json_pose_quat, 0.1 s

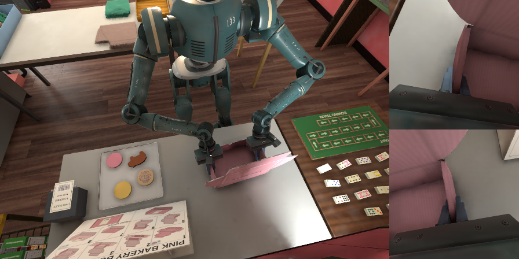R 515 -110 37, 52 1 -86, 3 -100 0, 9. L 509 130 25, 49 1 -87, 3 -100 0, 9. Base. Camera 729 -233 831, -48 12 -87, 26 97 -1
{"right": {"position": [0.515, -0.110, 0.037], "rotation": [0.004, -0.964, -0.012, -0.267], "gripper": 0.009}, "left": {"position": [0.509, 0.130, 0.025], "rotation": [0.002, -0.967, -0.013, -0.255], "gripper": 0.009}, "base": [0.000, 0.000, 0.000]}

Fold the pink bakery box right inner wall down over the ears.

{"right": {"position": [0.516, -0.111, 0.012], "rotation": [0.000, -0.965, -0.013, -0.262], "gripper": 0.006}, "left": {"position": [0.510, 0.133, 0.014], "rotation": [0.002, -0.966, -0.011, -0.260], "gripper": 0.000}}
